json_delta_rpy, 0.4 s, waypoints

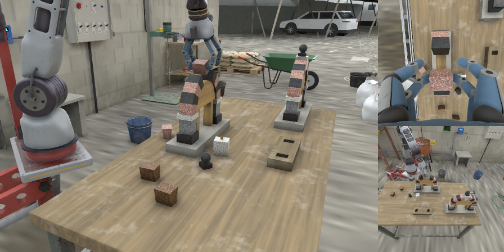R 775 -217 269, 24 14 -96, 50 -87 -1, 66, tips 18 -41 146, 18 41 146, -18 28 145, -18 -28 146. Base. Camera 174 -1028 423, 52 78 -35, 83 -56 0

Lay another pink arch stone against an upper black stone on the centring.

{"arm": {"position": {"x": -1.4, "y": -1.0, "z": -4.8}, "rotation": {"roll": 0.1, "pitch": -0.1, "yaw": 0.1}, "thumb": {"thumb_x": 0.0, "thumb_y": 0.3, "thumb_z": 0.4}, "index": {"index_x": 0.0, "index_y": -0.4, "index_z": 0.1}, "middle": {"middle_x": 0.0, "middle_y": -16.5, "middle_z": -4.9}, "ring": {"ring_x": 0.0, "ring_y": 16.6, "ring_z": -4.9}}, "base": {"forward": 0.1, "left": 0.1, "turn_left": 0.0}}
